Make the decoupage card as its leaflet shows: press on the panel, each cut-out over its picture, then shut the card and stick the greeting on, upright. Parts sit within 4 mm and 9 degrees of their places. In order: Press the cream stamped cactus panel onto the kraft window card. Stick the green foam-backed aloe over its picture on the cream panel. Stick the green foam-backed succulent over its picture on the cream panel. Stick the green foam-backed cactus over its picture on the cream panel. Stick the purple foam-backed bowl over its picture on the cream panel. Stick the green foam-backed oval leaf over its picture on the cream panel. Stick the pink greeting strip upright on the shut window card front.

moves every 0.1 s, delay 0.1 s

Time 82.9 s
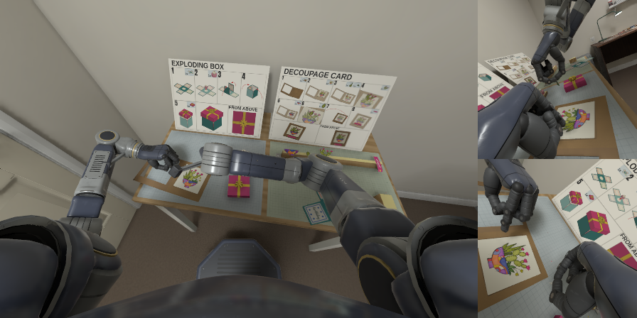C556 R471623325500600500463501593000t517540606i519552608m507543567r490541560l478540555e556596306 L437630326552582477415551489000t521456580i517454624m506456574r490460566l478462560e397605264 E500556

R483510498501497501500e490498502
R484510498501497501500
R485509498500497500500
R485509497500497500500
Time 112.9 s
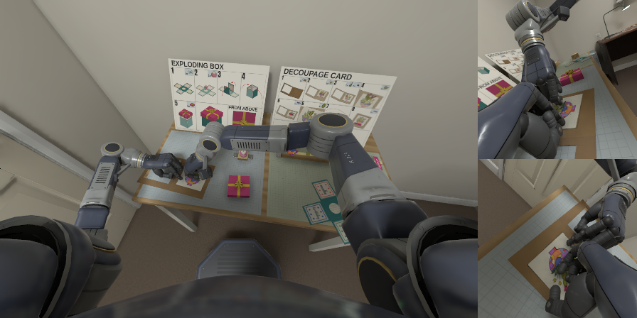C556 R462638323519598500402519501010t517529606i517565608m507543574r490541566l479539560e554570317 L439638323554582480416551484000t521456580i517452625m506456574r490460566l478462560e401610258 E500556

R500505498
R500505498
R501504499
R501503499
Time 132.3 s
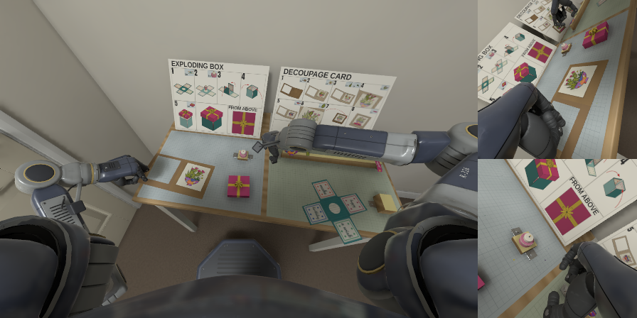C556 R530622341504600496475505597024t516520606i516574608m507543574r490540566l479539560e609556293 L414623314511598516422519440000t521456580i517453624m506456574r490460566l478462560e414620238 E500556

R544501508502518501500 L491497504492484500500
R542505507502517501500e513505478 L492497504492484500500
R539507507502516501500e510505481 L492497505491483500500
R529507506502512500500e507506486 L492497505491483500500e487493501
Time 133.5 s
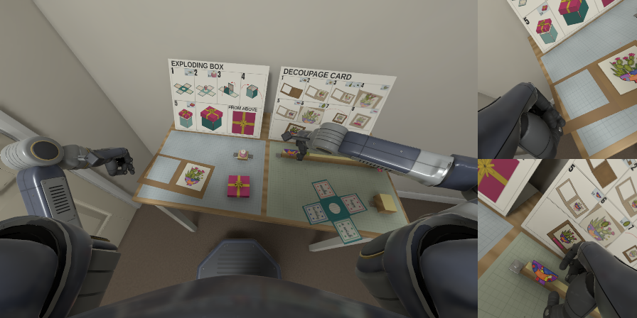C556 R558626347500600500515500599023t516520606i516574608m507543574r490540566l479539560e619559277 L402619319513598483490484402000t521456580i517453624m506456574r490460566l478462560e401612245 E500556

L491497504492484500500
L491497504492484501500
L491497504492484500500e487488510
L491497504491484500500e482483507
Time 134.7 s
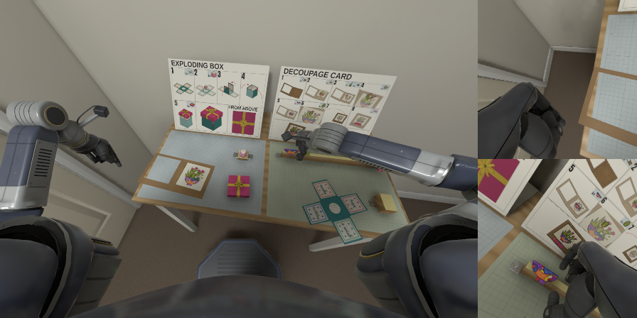C556 R558626347500600500514500599023t516520606i516574608m507543574r490540566l479539560e619560277 L390616325535586464555450433000t521456580i517453624m506456574r490460566l478462560e380586253 E500556

L496499501497494500500e495489505
L498499500499497500500e498494503
hold
hold
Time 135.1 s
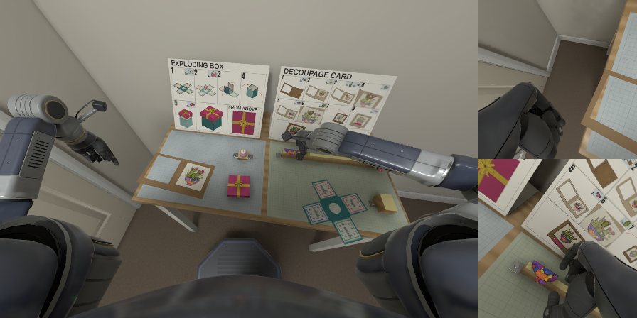C556 R558626347500600500514500599023t516520606i516574608m507543574r490540566l479539560e619559277 L389615325538585463560447440000t521456580i517453624m506456574r490460566l478462560e379583254 E500556

hold
R499502501
R496506503
R493510504501500500500
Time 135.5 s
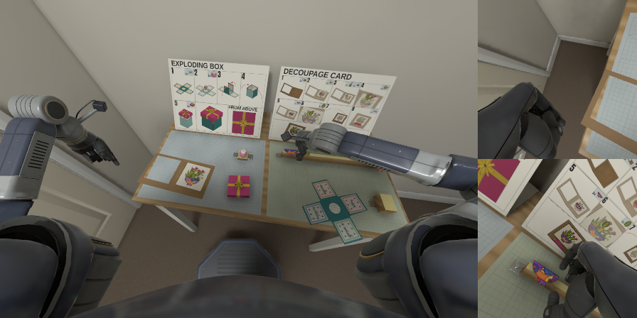C556 R558627348500600499515501599023t516520606i516574608m507543574r490540566l479539560e619560278 L389615325538585463560447440000t521456580i517453624m506456574r490460566l478462560e379583254 E500556

R493512504
R495511503
R497509501
R500506500
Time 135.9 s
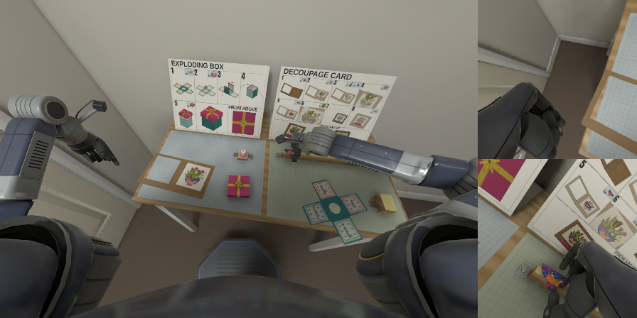C556 R555632350500600500514500599023t516520606i516574608m507543574r490540566l479539560e616565281 L389615325538585463560447440000t521456580i517453624m506456574r490460566l478462560e379583254 E500556

R501504499
hold
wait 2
Rt501503500i501495500
hold
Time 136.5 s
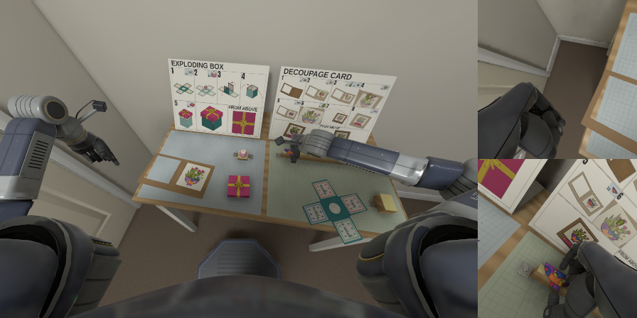C556 R555633350500600500515500599023t516520606i516574608m507543574r490540566l479539560e616565281 L389615325538585463560447440000t521456580i517453624m506456574r490460566l478462560e379583254 E500556

Ri501495500
Rt500503500i500495500
Rt500503500i500495500
Rt500503500i500500499
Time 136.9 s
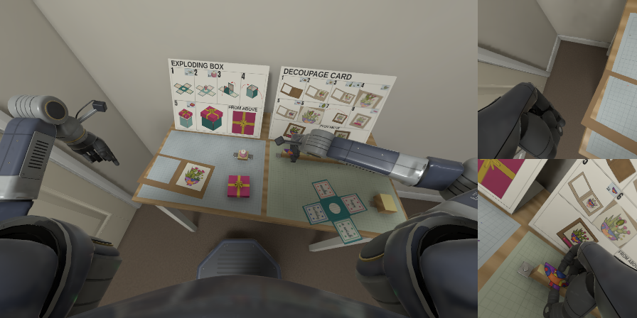C556 R555633350500600500515500599017t517524606i517568608m507543574r490540566l479539560e616565281 L389615325538585463560447440000t521456580i517453624m506456574r490460566l478462560e379583254 E500556

Rt500499500i500499499
Rt500501499i501496498m500500499r500500499l500500499
Rt500502499i501494499m500500497r500500497l500500497
hold
Rt500503499m500500497r500500497
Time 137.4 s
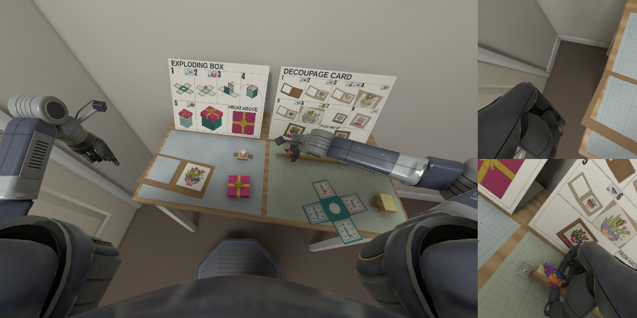C556 R555633350500600500515500599015t517525606i518566608m507543572r490540564l479540557e616565281 L389615325538585463560447440000t521456580i517453624m506456574r490460566l478462560e379583254 E500556

Rm500500497r500500497l501500498
Rm500500497l501501498
Rm500500497r500500497l501501498
Rt500501500m500500497r500500497l500500498
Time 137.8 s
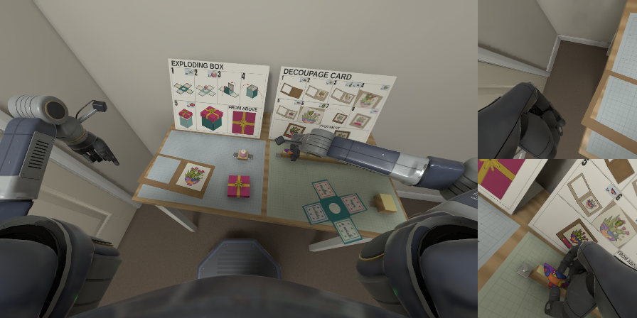C556 R555633350500600500515500599013t517527606i517566608m507543568r490540561l479540555e616565281 L389615325538585463560447440000t521456580i517453624m506456574r490460566l478462560e379583254 E500556

hold
Rm500501498r500501498l500500498
hold
R500501499
R500500499
Rm500500499r500501499l500501499
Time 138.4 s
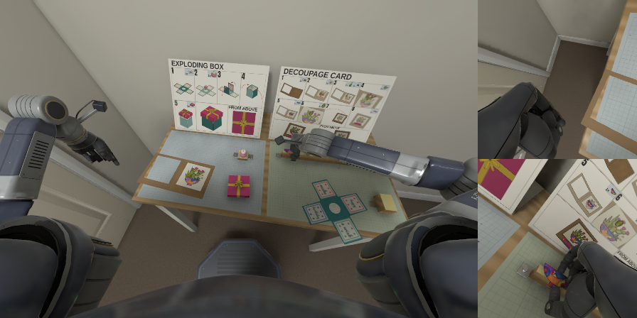C556 R555633350500600500515500599013t517527606i518565608m507544565r490541558l479540553e616565281 L389615325538585463560447440000t521456580i517453624m506456574r490460566l478462560e379583254 E500556

R500498499
R500496499
R497490498t501503499i501495499
R490483496e497490508
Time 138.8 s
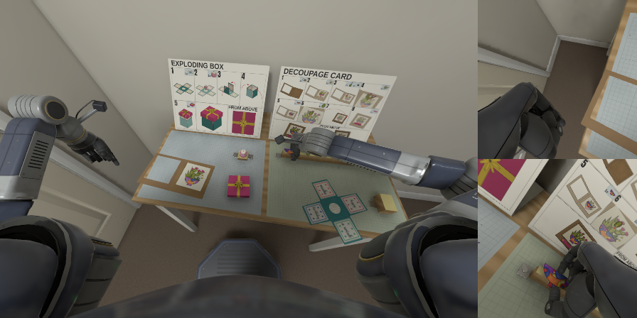C556 R554631350500600500515500599013t517527606i518565608m507544564r490542557l478541552e616564281 L389615325538585463560447440000t521456580i517453624m506456574r490460566l478462560e379583254 E500556

R479480493500501500500e491490517
R466481489e484496525
R456486486500501500500e477501532
R450492485500502500500e466505539
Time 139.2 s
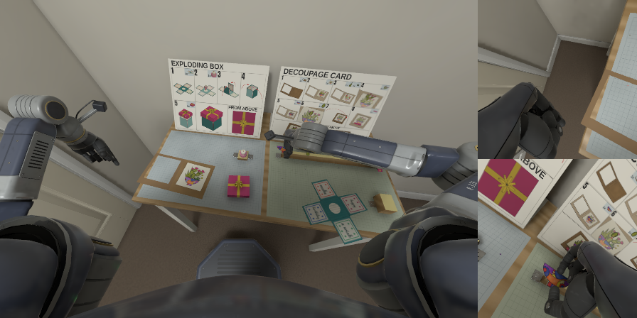C556 R540623345500600500516500599012t518527607i518564608m507544564r490542557l478541552e610562291 L389615325538585463560447440000t521456580i517453624m506456574r490460566l478462560e379583254 E500556

R448497484500502500500e460507540
R448499484500502500500e454509538
R448500484e450510534
R447500484500501500500e447509530
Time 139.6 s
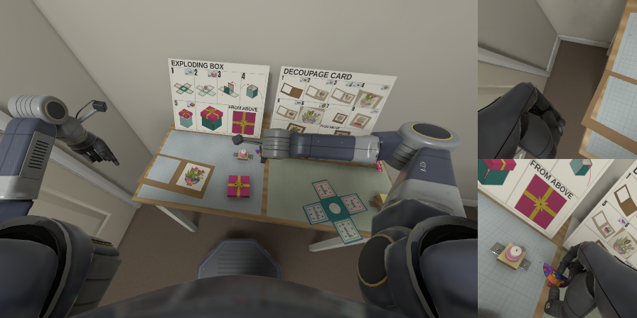C556 R520622339500600500519500598012t518527607i518564608m507544564r490542557l478541552e596564304 L389615325538585463560447440000t521456580i517453624m506456574r490460566l478462560e379583254 E500556

R448500483500502500500e443509525
R448500483e442507520
R448500484500501500500e441505515
R447500484500502500500e441505510
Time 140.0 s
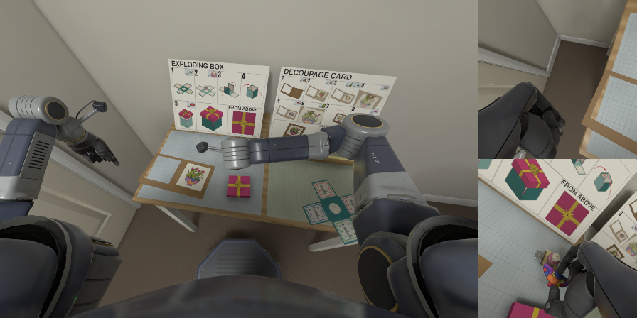C556 R496622332500600500521500598012t518527607i518564608m507544564r490542557l478541552e572568315 L389616325538585463560447440000t521456580i517453624m506456574r490460566l478462560e379583254 E500556

R448500483e441504504
R448499483500501501500e443502499
R449502484500502501500e444502494
R452506485e448503490
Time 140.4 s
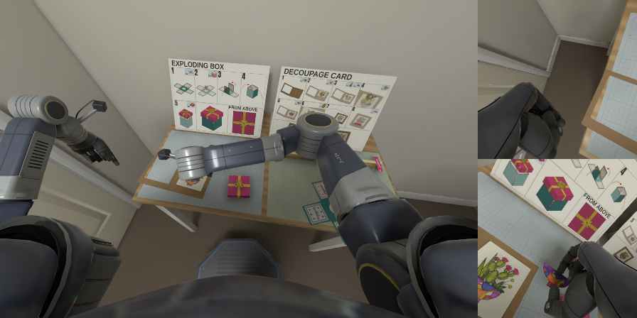C556 R473623325500600500524500597012t518527607i518564608m507544564r490542557l478541552e546570317 L389615325538585463560447440000t521456580i517453624m506456574r490460566l478462560e379583254 E500556

R458515487e456507487
R466526489500501501500e464510486
R475529492e473511487
R485522495e483511490
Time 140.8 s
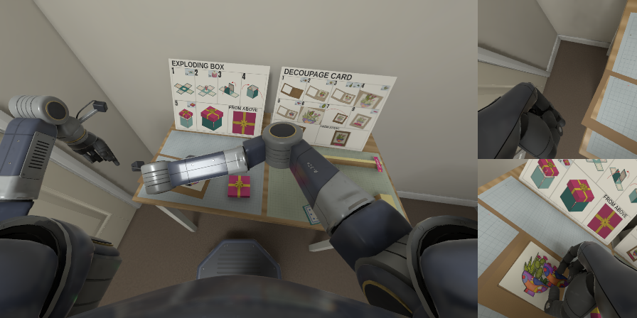C556 R456631320501600499526500597012t518527607i518564608m507544564r490542557l478541552e526572312 L389616325538585463560447440000t521456580i517453624m506456574r490460566l478462560e380583254 E500556

R493513497501500501500
R498505498
hold
hold
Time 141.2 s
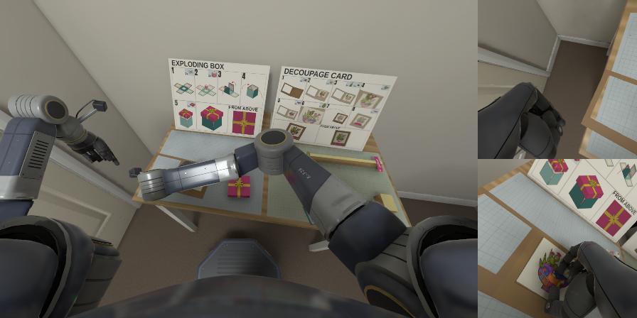C556 R452636319500600500526500597012t518527607i518564608m507544564r490542557l478541552e521575309 L389615325538585463560447440000t521456580i517453624m506456574r490460566l478462560e379583254 E500556

R501502499500499500500
R501506499
R501507499500499500500
R501507499500498500500
R501506499
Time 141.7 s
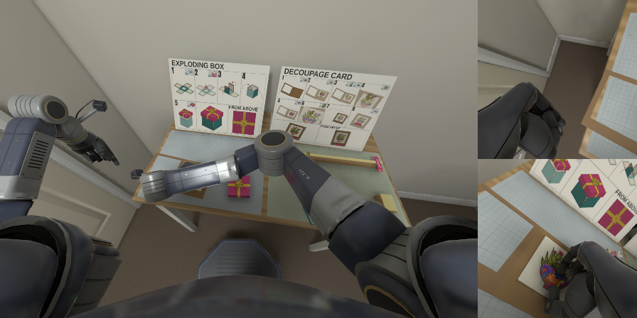C556 R452638319500600500525500597012t518527607i518564608m507544564r490542557l478541552e521577309 L389615325538585463560447440000t521456580i517453624m506456574r490460566l478462560e379583254 E500556

R501503499
R501501499
hold
hold
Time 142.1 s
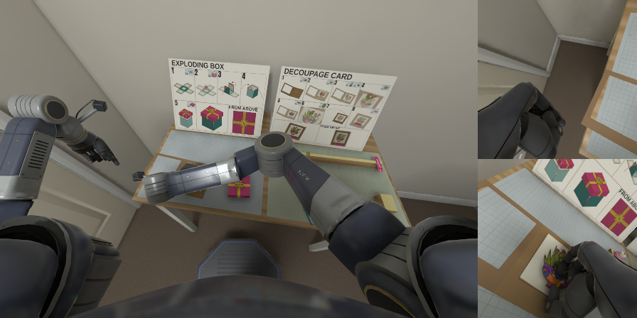C556 R452640319500600500523500597012t518527607i518564608m507544564r490542557l478541552e522577308 L389615325538585463560447440000t521456580i517453624m506456574r490460566l478462560e379583254 E500556

Rt499502499i500496498m500500501r500500501l500500501
Rt499499499i499500499m500499504r500500503l501498502
R501499499t499496500i499505499m500500506r500499504l501498505
Rt499495500i499507499m499500506r500499507l500499503
Ri499507500m499500506l500499503
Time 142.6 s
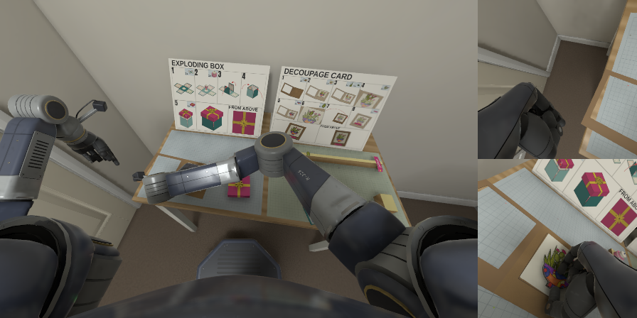C556 R452640319500600500523500597013t517526606i518565607m507544568r490541560l479540554e522577308 L389615325538585463560447440000t521456580i517453624m506456574r490460566l478462560e379583254 E500556

Rr500499504
Rl500500502
Ri500499500l500500502
Ri500499500
Rl500500502
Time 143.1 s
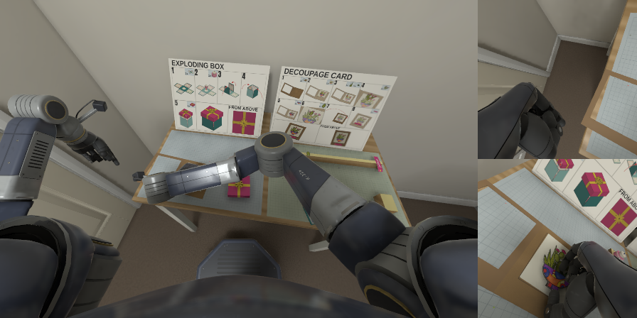C556 R452640319500600500523500597020t516522607i517571607m506544574r490540566l478539559e522577308 L389615325538585463560447440000t521456580i517453624m506456574r490460566l478462560e379583254 E500556

R501498499
R501497499
R501496499
R501495499
R501495499
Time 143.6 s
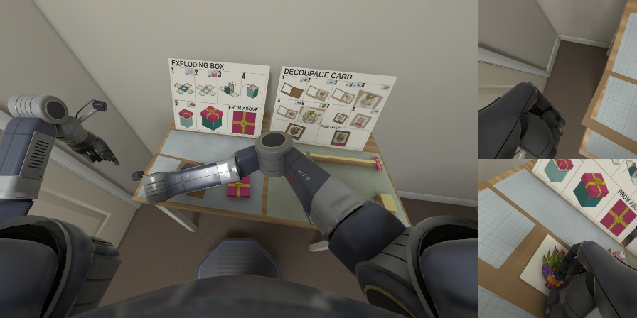C556 R452639319500600500523500597020t516522607i517571607m506544574r490540566l478539560e522577308 L389615325538585463560447440000t521456580i517453624m506456574r490460566l478462560e379583254 E500556

hold
hold
hold
R500499496496501501500
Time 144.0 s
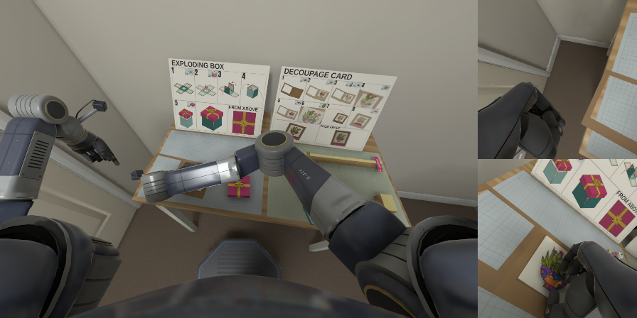C556 R452638319500600500523500597020t516522607i517571607m506544574r490540566l478539560e522577309 L389615325538585463560447440000t521456580i517453624m506456574r490460566l478462560e379583254 E500556

R498498492492501502500
R498497489490502503500
R498497488489502503500e503500501
R498499491491501502500
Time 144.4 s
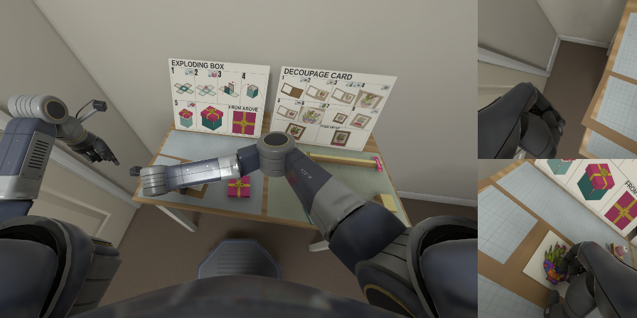C556 R451638314496599486526515596020t516522607i517571607m506544574r490540566l478539560e523578309 L389615325538585463560447440000t521456580i517453624m506456574r490460566l478462560e379583254 E500556

R500502496
R501503498
R501503499
R501503499
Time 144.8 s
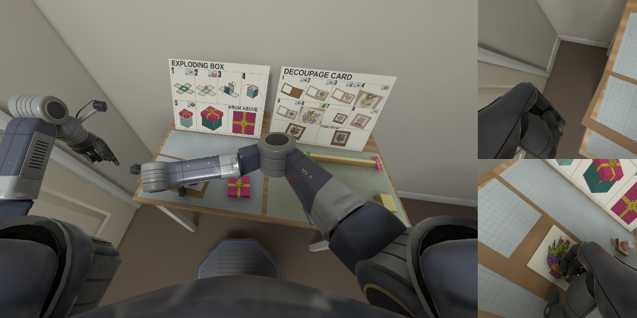C556 R451639313496598482526519595020t516522607i517571607m506544574r490540566l478539560e523578309 L389615325538585463560447440000t521456580i517453624m506456574r490460566l478462560e379583254 E500556

R501503499
hold
Ri500501501
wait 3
R501502499
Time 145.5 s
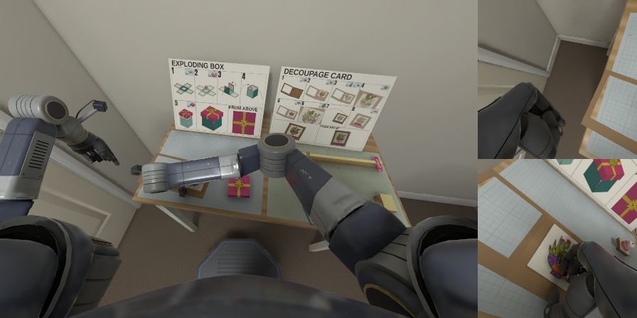C556 R450639314496598483526518595020t516522607i517570607m506544574r490540566l478539560e523579309 L389615325538585463560447440000t521456580i517453624m506456574r490460566l478462560e379583254 E500556

hold
Ri499502502
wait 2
R501499498t501505500i500496501
R502493499
R506482501499498501500i501495500
R512472503500495501500t500503500
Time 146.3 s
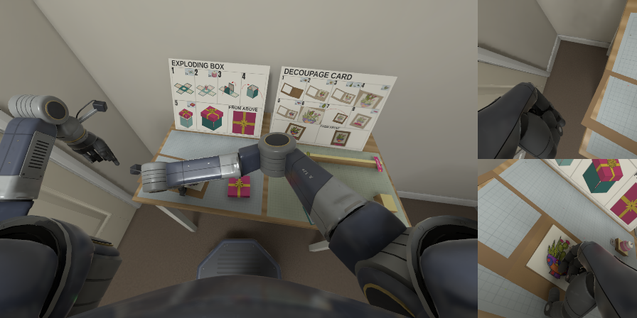C556 R451637313495598482525518595014t517526607i517567608m506544574r490540566l478539560e524578309 L389616325538585463560447440000t521456580i517453624m506456574r490460566l478462560e380583254 E500556

R521468504501492500500e523485513
R529469507501489501500t500499500e533484515
R536477510501486501500t500501498i500495498r500500499l501500499e544489514
R542488511501484501500t501501500i500499500r499500500l501500500e553494510
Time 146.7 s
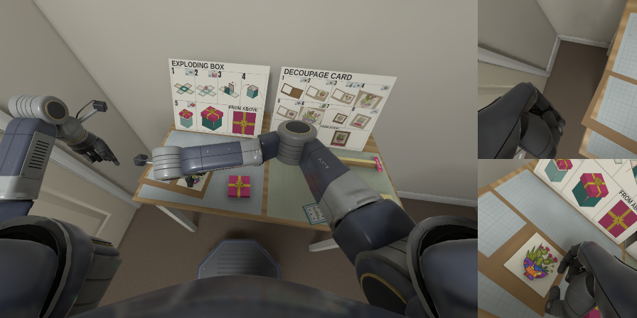C556 R463623317497599483508517598012t517528606i518565608m506544574r490540566l478539560e540572316 L389615325538585463560447440000t521456580i517453624m506456574r490460566l478462560e379583254 E500556

R545495512502483501500t500503499i500497499l500500499
R546498512502482501500t500500501i500502501r500500501l500500501
R547499512502482501500e565497493
R547499512502482501500e564495487
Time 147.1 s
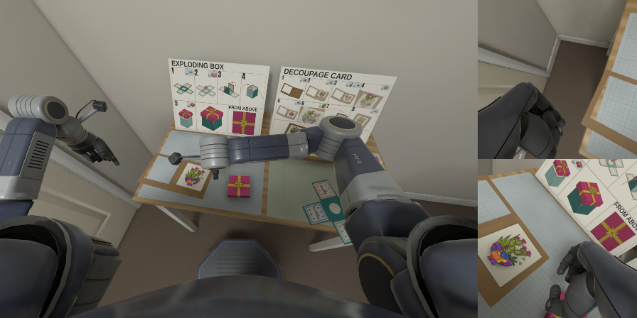C556 R480622322499599485485515598009t517529606i518564608m506544574r490540566l479539560e559572317 L389615325538585463560447440000t521456580i517453624m506456574r490460566l478462560e379583254 E500556

R547499512501482501500e562495480
R547500513501482501500l500500499e561496473
R547500513502482501500e558495468
R547499513502482501500e553494464
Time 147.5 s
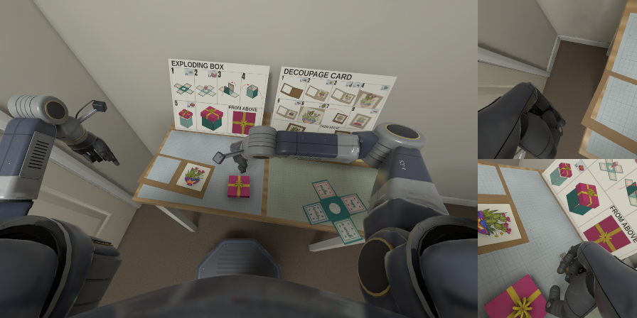C556 R503622329502599488455511589011t517529607i518565608m506544574r490540566l479539560e594569304 L389615325538585463560447440000t521456580i517453624m506456574r490460566l478462560e379583254 E500556

R547499513502482501500e546492462
R547499512502482502500e539491461
R547500513502482502500
R548500513502482501500
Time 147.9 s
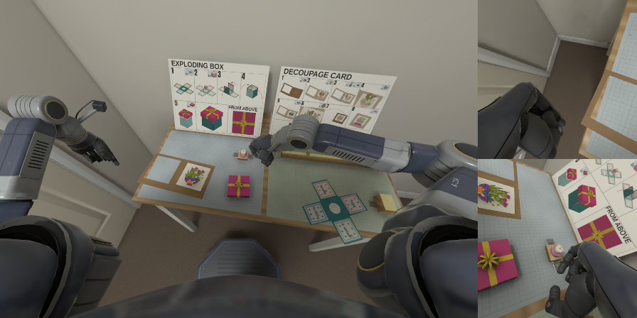C556 R521622335502600491435508576011t517529607i518565608m506544574r490540566l478539559e609566292 L389615325538585463560447440000t521456580i517453624m506456574r490460566l478462560e379583254 E500556

R548499513502482501500
R547499513502481501500
R546500512502481501500
R546500512502481501500e504509487
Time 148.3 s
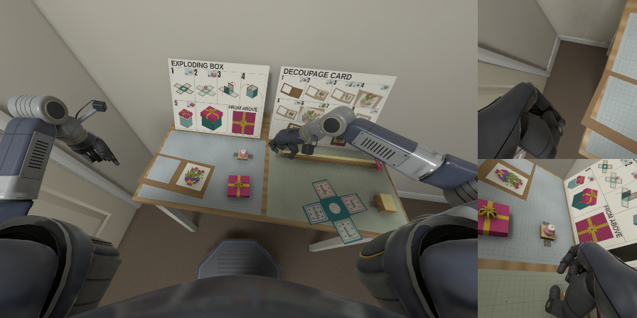C556 R542622341502600494417505555011t517529607i518565608m506544574r490540566l478539559e618566277 L389615325538585463560447440000t521456580i517453624m506456574r490460566l478462560e379583254 E500556

R547500513502481501500e501508493
R546501513502482501500e499507498
R544504512502482501500e497506503
R541507511502483501500e495504509
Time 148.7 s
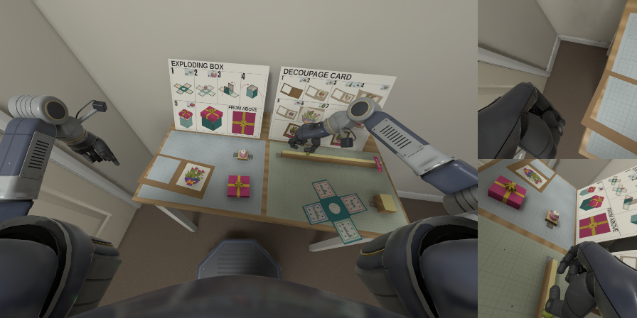C556 R562623347501600498405501531011t517529607i518565608m506544574r490540566l478539559e619570273 L389615325538585463560447440000t521456580i517453624m506456574r490460566l478462560e379583254 E500556

R530508508502488500500
R518506505501493500500
R508503501500496499500
hold
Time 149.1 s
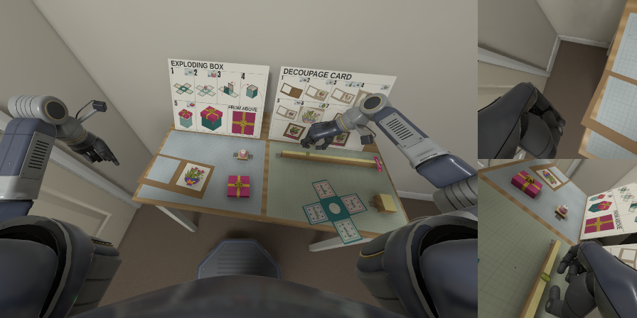C556 R574626351500600500401500515011t517529607i518565608m506544574r490540566l478539559e617572276 L389615325538585463560447440000t521456580i517453624m506456574r490460566l478462560e379583254 E500556

R501499499
hold
R500500499
R499503498
R497506496500499500500
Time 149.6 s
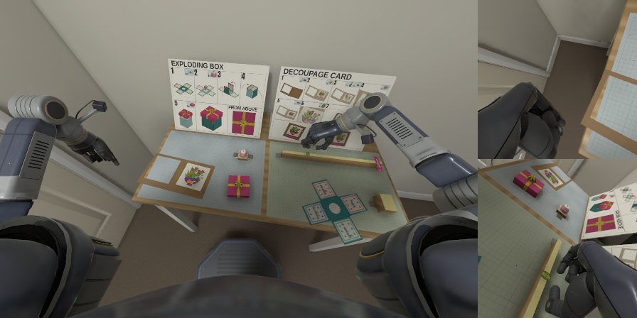C556 R574626351501600500401501515011t517529607i518565608m506544574r490540566l478539559e617572276 L389615325538585463560447440000t521456580i517453624m506456574r490460566l478462560e379583254 E500556

R495510495
R494512495501498500500
R496511496
R498509498
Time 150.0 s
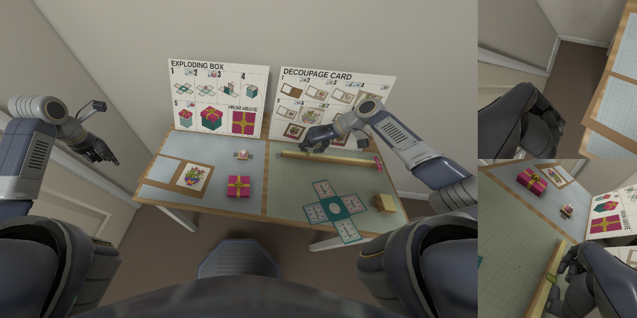C556 R572630349501600500401501513011t517529607i518565608m506544574r490540566l478539559e616575275 L389615325538585463560447440000t521456580i517453624m506456574r490460566l478462560e379583254 E500556

R500506499
R500503499
R500501499
hold
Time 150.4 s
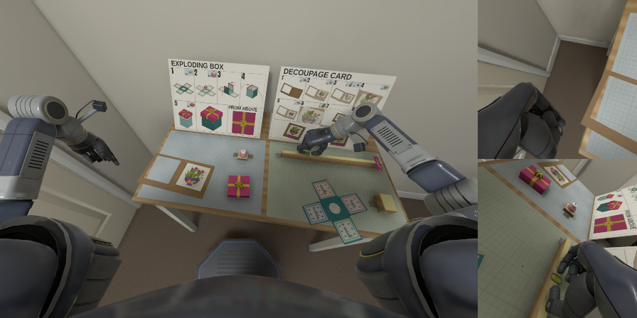C556 R572633349500600500401500512011t517529607i518565608m506544574r490540566l478539559e616576275 L389615325538585463560447440000t521456580i517453624m506456574r490460566l478462560e379583254 E500556

hold
Rt500505500i500495500
hold
Ri500495500
Ri500495500
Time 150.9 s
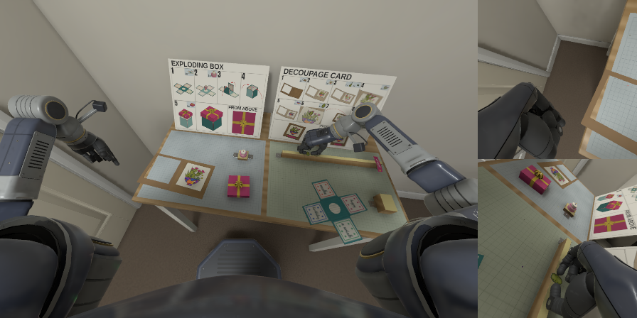C556 R572633349500600500401500512005t517533607i518561608m506544574r490540566l478539559e616576275 L389615325538585463560447440000t521456580i517453624m506456574r490460566l478462560e379583254 E500556

Ri500495500
Rt500502500i500501500
Rt500503500i500501500
Rt500503500
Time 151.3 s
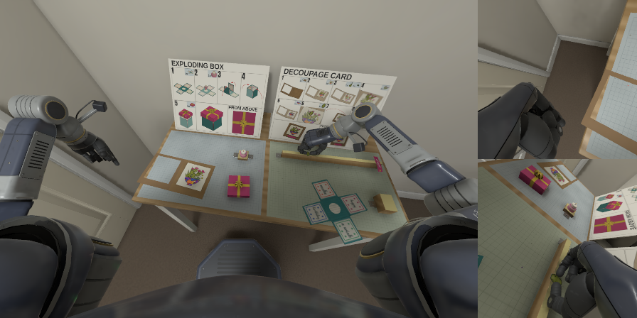C556 R572633349501600500401500512002t517535607i518560608m506544574r490540566l478539559e616576275 L389615325538585463560447440000t521456580i517453624m506456574r490460566l478462560e379583254 E500556

Rt500503499
hold
Rt500498500
Rt500500499i500497499r500501499
Rt501501498i501496498m500500497r500500497l501500497
hold
Rt501502499m500500497r500500497
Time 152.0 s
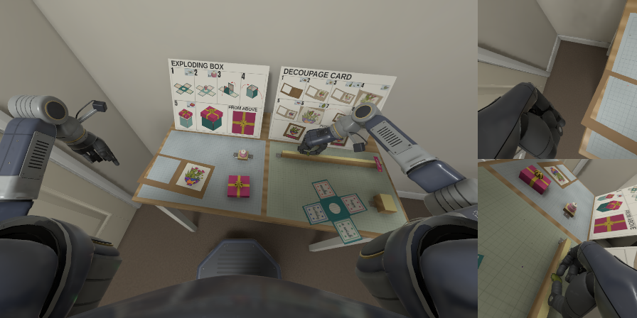C556 R572633349500600500401500512000t517537606i518560607m506544573r490540565l479539559e616576275 L389615325538585463560447440000t521456580i517453624m506456574r490460566l478462560e379583254 E500556

Rm500500497r500500497l501500497
Rm500500497r500500497
Rm501500497r500500497
Rt500502499m501500497r500501497l500501498
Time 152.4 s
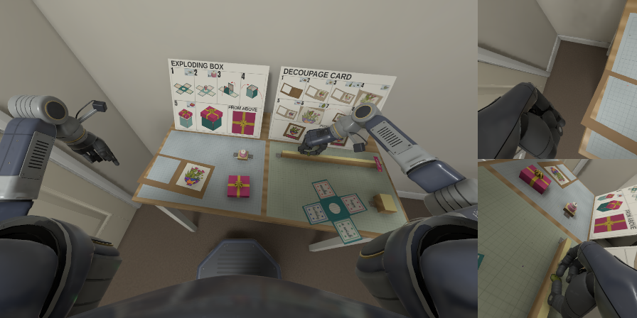C556 R572633349501600500401500512000t518537605i519559607m506544569r491540561l479539555e616576275 L389615325538585463560447440000t521456580i517453624m506456574r490460566l478462560e379583254 E500556

hold
Rm500500497
hold
Rm500501499r499501499l500501499
R499500499
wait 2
